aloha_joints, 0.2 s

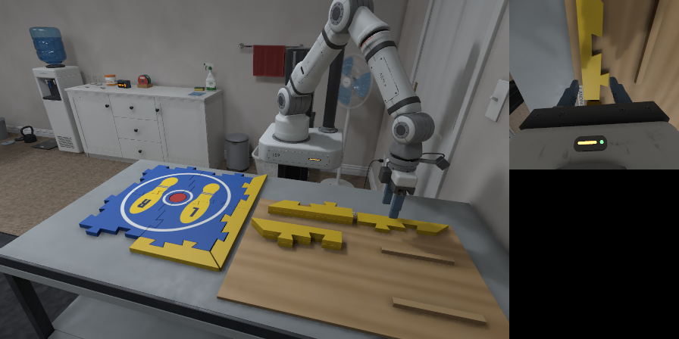R joints -38 38 100 -1 42 123, 493 339 74, 0 -1 -100, 99 11 0, 58. Torso joints 531. Base. Camera 1198 147 502, -86 -24 -45, -27 96 0
[-0.669, 0.655, 1.749, -0.014, 0.741, 2.144, 0.53, 0.531, 0.000, 0.000, 0.000]

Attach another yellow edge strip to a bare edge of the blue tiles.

[-0.701, 0.686, 1.725, -0.009, 0.732, 2.251, 0.53, 0.531, 0.000, 0.000, 0.000]
